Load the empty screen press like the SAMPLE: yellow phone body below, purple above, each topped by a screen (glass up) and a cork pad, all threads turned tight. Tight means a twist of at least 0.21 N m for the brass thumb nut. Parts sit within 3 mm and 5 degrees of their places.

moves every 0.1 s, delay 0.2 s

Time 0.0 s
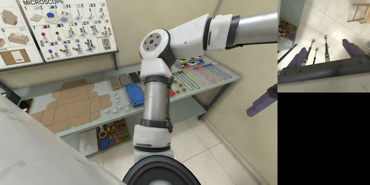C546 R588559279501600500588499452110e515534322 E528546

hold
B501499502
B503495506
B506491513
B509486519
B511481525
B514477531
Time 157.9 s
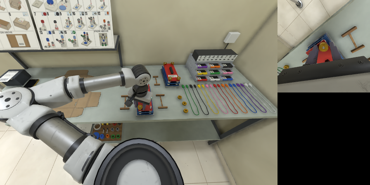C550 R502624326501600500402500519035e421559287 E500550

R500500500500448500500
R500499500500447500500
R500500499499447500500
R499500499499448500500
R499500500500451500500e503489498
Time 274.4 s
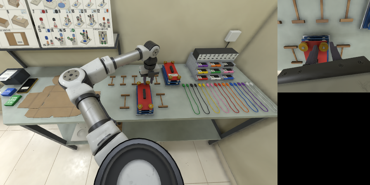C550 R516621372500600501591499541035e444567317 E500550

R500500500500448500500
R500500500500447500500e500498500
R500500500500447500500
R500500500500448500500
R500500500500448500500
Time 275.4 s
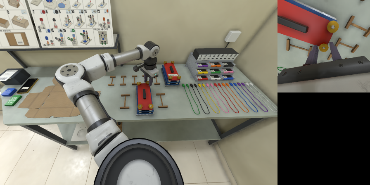C550 R516622372500600501427500568035e444561316 E500550

R500500500500448500500
R500499500500448500500
R500499500500447500500
R500500500500447500500e501494499
R500500500500448500500
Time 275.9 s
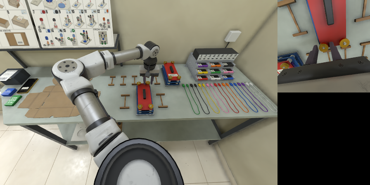C550 R516622372501600501403501477035e445556316 E500550

R500500500500448500500
R500500500500447500500
R499500500500447500500
R500500500500451500500
R500500499500470500500
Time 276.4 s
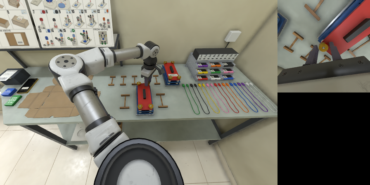C550 R516622372501600501465501406035e446551315 E500550

R500500500500489500500
hold
R500500500500500500485
hold
hold
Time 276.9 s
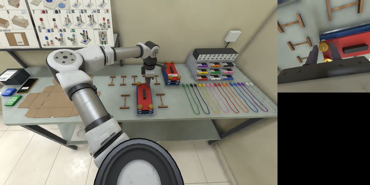C550 R516622372501600501502501400035e447549314 E500550

hold
hold
hold
R500500499500504500492
R500500499500522500500
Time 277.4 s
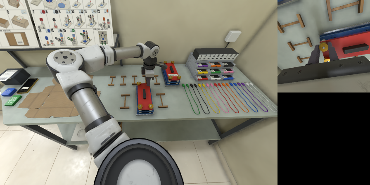C550 R516622372501600501502501400026e447549314 E500550

R500500499500542500500
R500500499500551500500
R500500499500553500500e497514502
R500500499500553500500
R500500499500553500500
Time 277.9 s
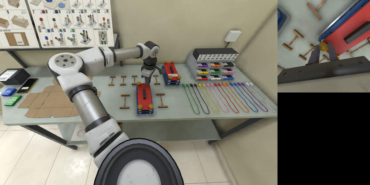C550 R516622372501600501437501423025e445554315 E500550

R500500499500553500500
R500500499500553500500
R500500499500553500500
R500500499500553500500
R500500499500553500500
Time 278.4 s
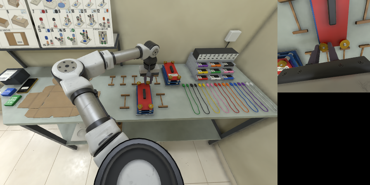C550 R516621372501600501400501509025e444559316 E500550

R500500499500554500500
R500500499500554500500
R499500499500553500500
R499500499500553500500
R499500499500553500500
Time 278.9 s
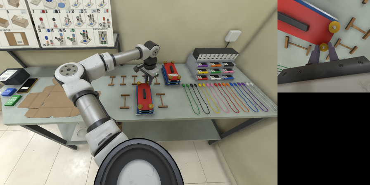C550 R516622372501600501452500588025e444563316 E500550

R499500499500553500500
R499500499500553500500
R499500500500553500500
R499500500500553500500
R499500500500553500500
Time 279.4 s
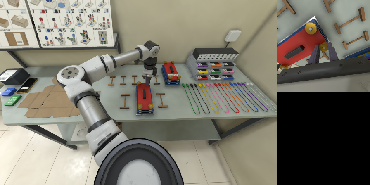C550 R516622372501600500546499589025e444566317 E500550

R499500500500553500500
R500500500500553500500
R500500500500553500500
R500500500500552500500
R500500500500552500500e499507500
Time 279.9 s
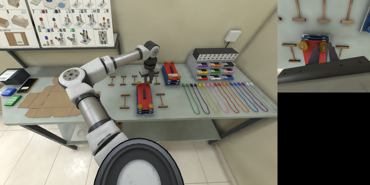C550 R516622372500600501599500510025e444568317 E500550

R500500500500553500500
R500500500500549500510
R500500500500531500500
R500500500500512500500
R500500500500503500500
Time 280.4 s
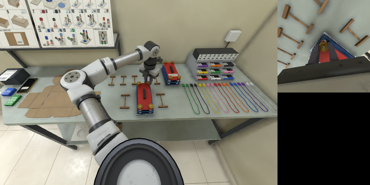C550 R516622372500600501573500432025e444570317 E500550

hold
hold
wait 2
R500500500500478500500
R500500500500456500500
R500500500500448500500
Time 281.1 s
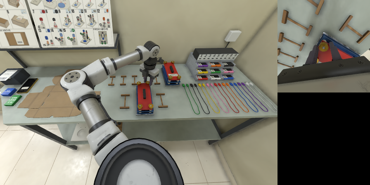C550 R516622372500600501580500440035e444570317 E500550

R500500500500448500500
R500499500500448500500
R500499500501447500500e500499500
R500500500501447500500
R500501500500448500500
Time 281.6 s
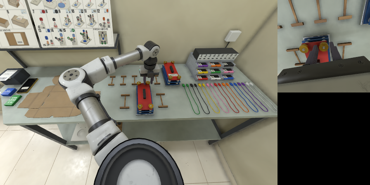C550 R516622372500600501595500532035e444568317 E500550

R500500500500448500500
R500500500500448500500
R500500500500447499500
R500500500500447499500
R500500500500448500500
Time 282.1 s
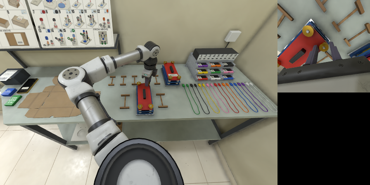C550 R516622372500600501526499597035e444566317 E500550

R500500500500448500500
R500500500500448500500
R500500500500447500500
R500500500500447500500
R500500500500448500500e500496499
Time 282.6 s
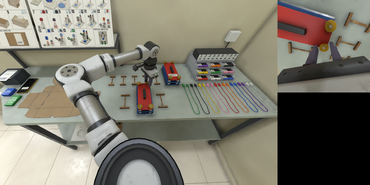C550 R516622372501600501434500575035e444562316 E500550

R500500500500448500500
R500500500500448500500
R500500500500447501500
R500500500500447501500
R500500500501448500500
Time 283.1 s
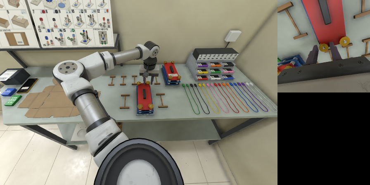C550 R516622372500600500401500487035e445558316 E500550

R500500500501448500500
R499499500500448500500
R500500500500447500500e501494499
R500500500500447500500
R500500500500451500500
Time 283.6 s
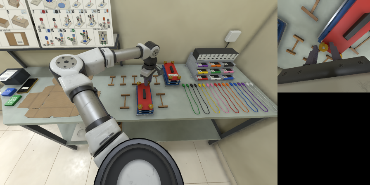C550 R516622372500600501456501410035e446553315 E500550

R500500500500470500500
R500500500500489500500
R500500500
R500500500500500500485
hold
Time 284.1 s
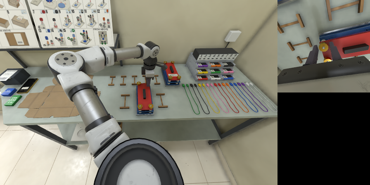C550 R516622372500600501502501400035e446551315 E500550

hold
hold
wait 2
R500500499500504500500
R500500499500522500492
R500500499500541500500
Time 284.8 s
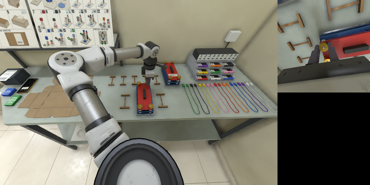C550 R516622372500600501501501400026e446551315 E500550

R500500499500551500500
R500500499499553500500
R500500499499553500500
R500500499500553500500
R500500499500553500500
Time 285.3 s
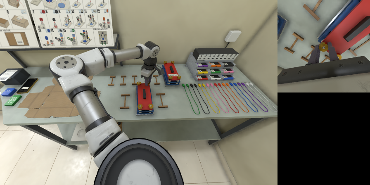C550 R516622372500600501430501429025e445556315 E500550

R500500499499553500500
R500500499499553500500
R500500499500553500500
R500500499500553500500
R500500499500553500500e498512501
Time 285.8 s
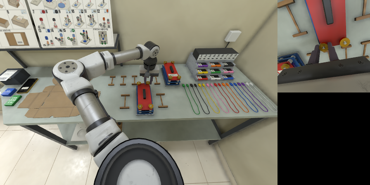C550 R516622372501600501402500519025e444560316 E500550

R500500499500554501500
R499500499500553501500
R499500499500553500500
R499500499500553500500
R499500499500553501500
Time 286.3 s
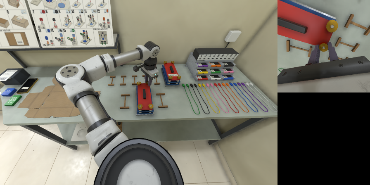C550 R516622372501600501461499592025e444565316 E500550

R499500499500553501500
R499500500499553501500
R499500500499553500500
R499500500500552500500
R499500500500552500500
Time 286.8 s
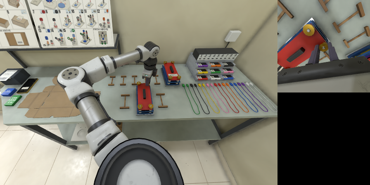C550 R516622372500600501556499583025e444567317 E500550

R500500500500552500500
R500500500500552500500
R500500500500553500500
R500500500500553500500
R500500500500552500500e502506502
